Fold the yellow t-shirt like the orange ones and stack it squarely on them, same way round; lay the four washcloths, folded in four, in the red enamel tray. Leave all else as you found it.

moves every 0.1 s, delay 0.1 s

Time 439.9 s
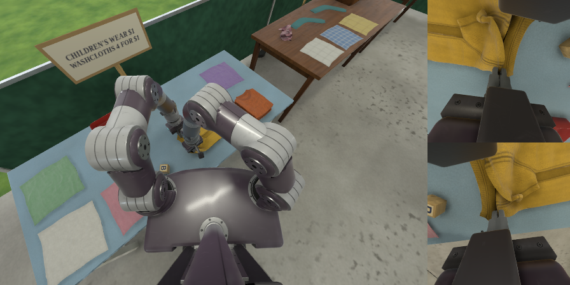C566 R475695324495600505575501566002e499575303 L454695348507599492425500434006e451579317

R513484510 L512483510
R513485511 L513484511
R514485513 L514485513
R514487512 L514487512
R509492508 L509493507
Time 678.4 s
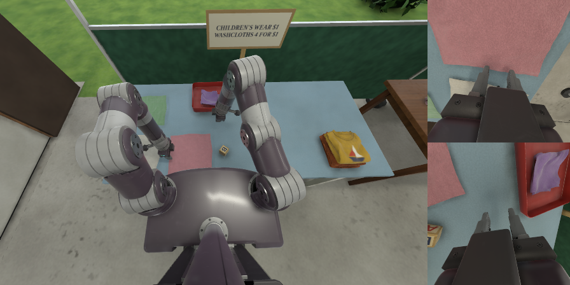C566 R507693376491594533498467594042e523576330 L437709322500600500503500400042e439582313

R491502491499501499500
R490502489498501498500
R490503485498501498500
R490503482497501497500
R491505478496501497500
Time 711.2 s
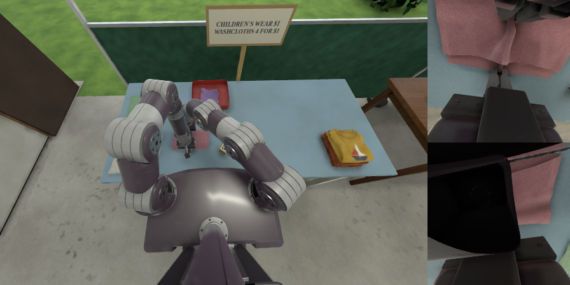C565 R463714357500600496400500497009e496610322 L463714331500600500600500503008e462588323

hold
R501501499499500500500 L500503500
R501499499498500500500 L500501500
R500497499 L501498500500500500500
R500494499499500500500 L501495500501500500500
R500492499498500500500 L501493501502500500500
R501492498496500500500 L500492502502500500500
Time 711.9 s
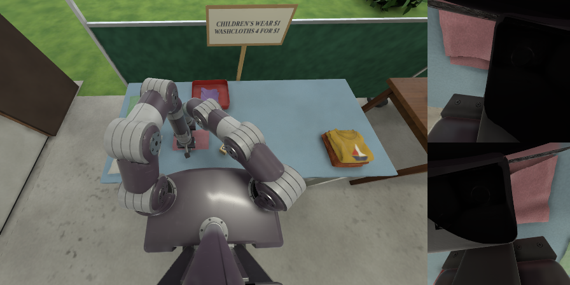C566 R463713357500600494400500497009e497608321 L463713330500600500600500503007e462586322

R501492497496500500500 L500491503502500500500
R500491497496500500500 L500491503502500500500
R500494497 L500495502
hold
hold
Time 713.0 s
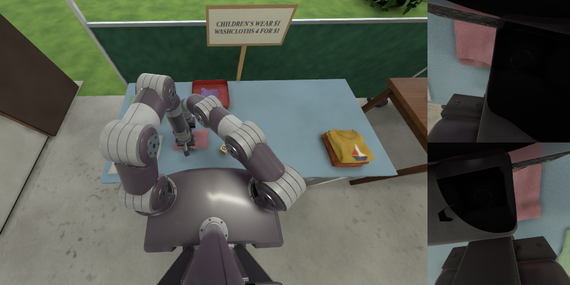C566 R464707356500599488400500497009e498606322 L463706332500600503600500503007e462581320

R501473503 L501474504
R502473504500501500500 L501474504500502500500
R503474505499504500500 L501475504500505500500
R505475505499507500500 L501476505500507500500
R507475506500509500500 L500476506500509500500
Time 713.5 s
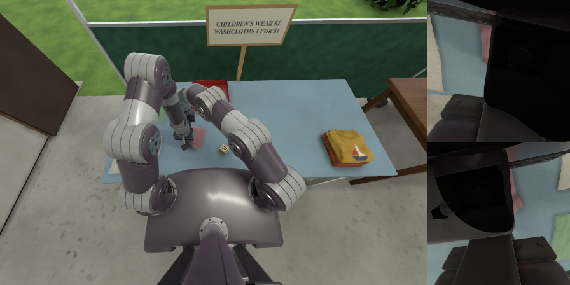C566 R464693359499599488400499501009e500596322 L464692335501600504600499499007e462568321

R510476506500511500500 L500476506500510501500
R512476506500511500500 L500476507500511501500
R510481505500508499500 L500481506500508501500
R505491502 L500491503500504500500
R501498500500501500500
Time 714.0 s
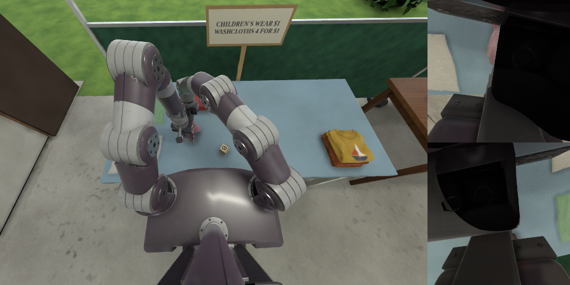C566 R469681362498599488401500517009e504586322 L464681339501600504598500483007e461558316

hold
hold
hold
hold
hold
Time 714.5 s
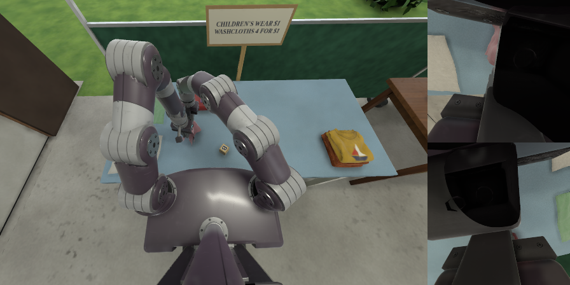C566 R469681362498599488402500518009e504586322 L464681339501600504598500482007e461557315

hold
hold
hold
hold
hold
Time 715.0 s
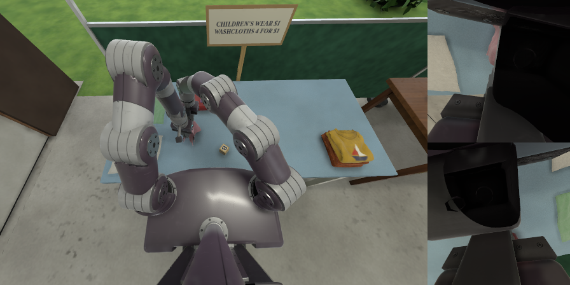C566 R469681362498599488402500518009e504586322 L464681339501600504598500482007e461557315

hold
hold
hold
hold
hold
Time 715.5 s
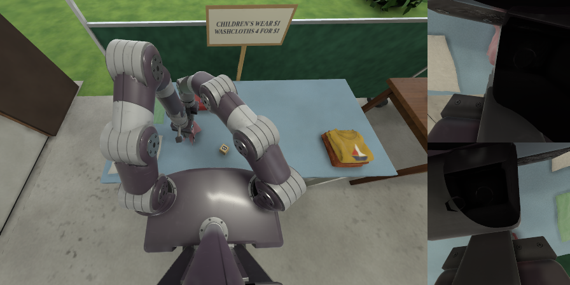C566 R469681362498599488402500518009e504586322 L464681339501600504598500482007e461557315

hold
hold
hold
hold
hold
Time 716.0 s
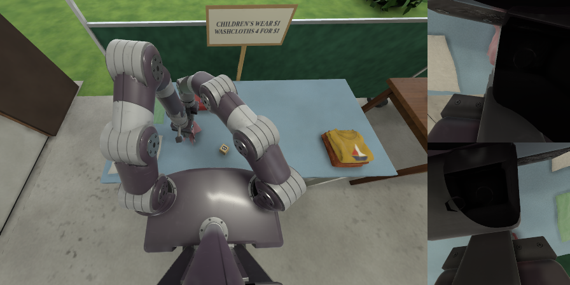C566 R469681362498599488402500517009e504586322 L464681339501600504598500482007e461557315

R505497500500506500500 L501497501500506501500
R510494501500511501500 L501493503501511501500
R513492501501514502500 L501492505501514501500
R513492501501514501500 L501492506501514502500
R512492502500514501500 L502493507500514502500
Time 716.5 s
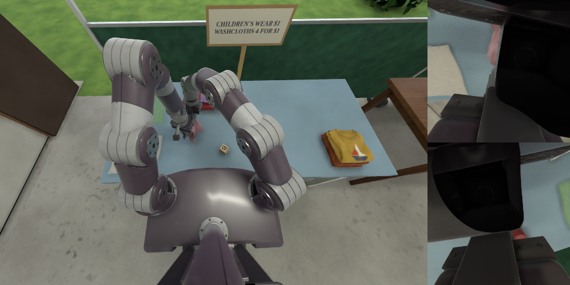C566 R473679363494599490406498533009e507582322 L464678341500600504594501467007e461556314

R512493503500514501500 L502493508500514501500
R513493503500514501500 L502493509501514501500
R512493503501514501500 L503493510501514502500
R512493504501513501500 L503493511501514502500
R512494505501513501500 L503493512501514501500
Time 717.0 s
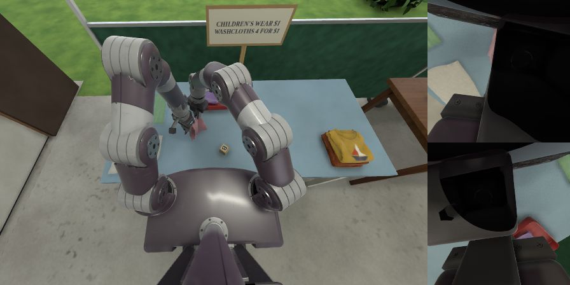C566 R479675365490599493418496556009e513576322 L465675346499600505582504443007e462555313

R512494505501514501500 L503494513502513501500
R512494505502514502500 L503494513502513502500
R512494506503513502500 L504494514503513503500
R513494508504513502500 L506494516505513503500
R513494510505513503500 L507494519505513503500
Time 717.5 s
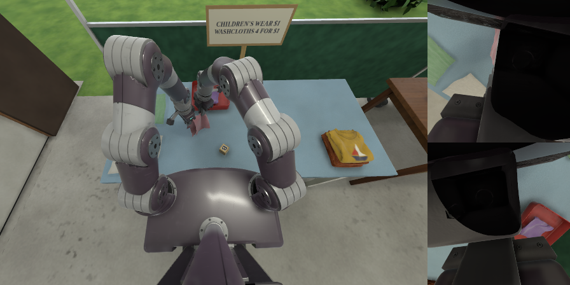C566 R486672368486599499434491575009e518571321 L467671353497600509566509425007e463554313

R514495511505513503500 L507494521505513503500
R514494513505513503500 L508494523505513503500
R513494514505513502500 L508494524505513502500
R512495515504513502500 L508494525505513502500
R511495516504513503500 L508495526505513503500
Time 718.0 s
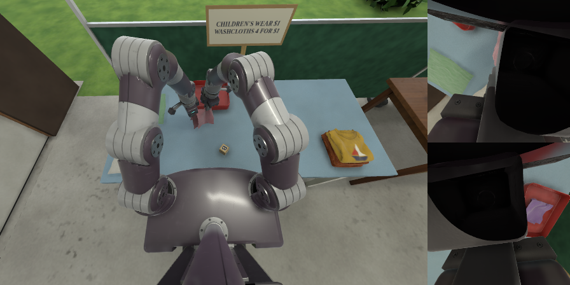C566 R493669375482598512455481587009e523567320 L471668366496598519545519413007e465556314

R511496518505513503500 L508495527505513503500
R510496518505512502500 L508496527506512503500
R509496519506511502500 L507495528507511502500
R508497520508510502500 L506496529508510502500
R507497522509508502500 L506496531509508502500
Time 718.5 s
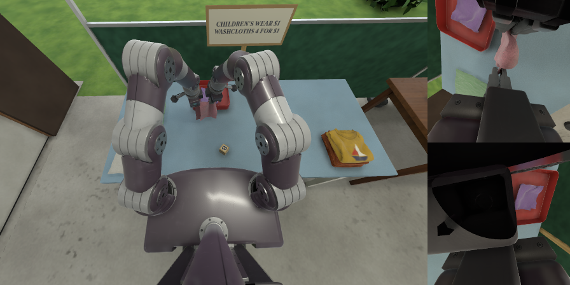C566 R498667385481595525476471593009e526567321 L475666381496595529523530407007e467559318

R507497525510506502500 L506497532510506501500
R506497528510506501500 L505497533510506501500
R506498530510506501500 L505496535510506501500
R505498533510506501500 L505496538511506501500
R504498534510506501500 L504497539511506501500
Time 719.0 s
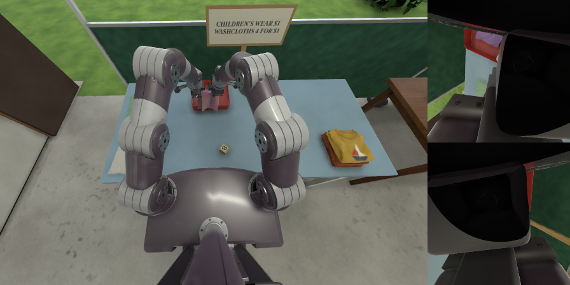C566 R501666401483589543488455589009e528570324 L478664399498589545511545411007e468565322

R504498536511506501500 L504498540510505501500
R503498535510506502500 L504497538510505501500
R502499522506504501500 L502498523507503501500
L500498508
hold
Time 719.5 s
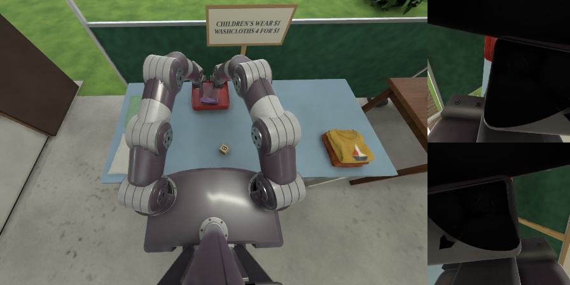C566 R503665416486582556497443582009e527578328 L479664416500582557502557418007e468574328

R500499498501500500500
hold
hold
hold
hold
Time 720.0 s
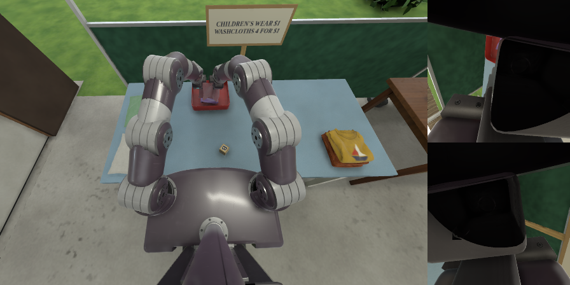C566 R503665416486581557497442582009e527578329 L479663416500581558503558419007e468574328

hold
L499500499
hold
hold
hold
